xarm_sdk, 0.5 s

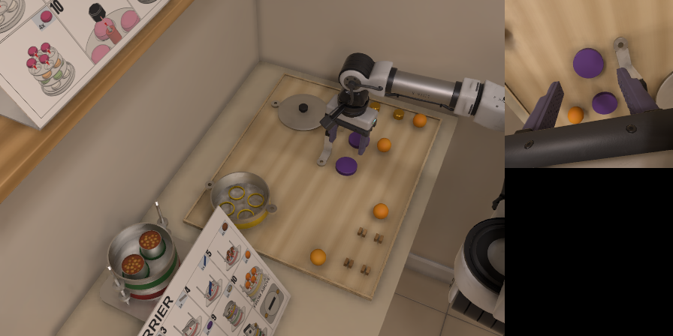R 623 -341 970, 0 0 -100, 100 -5 0, 68. Base. Camera 329 495 1954, 36 -52 -78, -85 -52 -5
arm.set_servo_cartesian([623.0, -340.6, 969.9, 179.8, -0.3, 87.1])
arm.set_gripper_position(525)
base.move(0.0, 0.0, 0.0)

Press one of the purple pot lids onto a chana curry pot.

arm.set_servo_cartesian([619.5, -349.5, 929.8, 180.2, 0.1, 86.6])
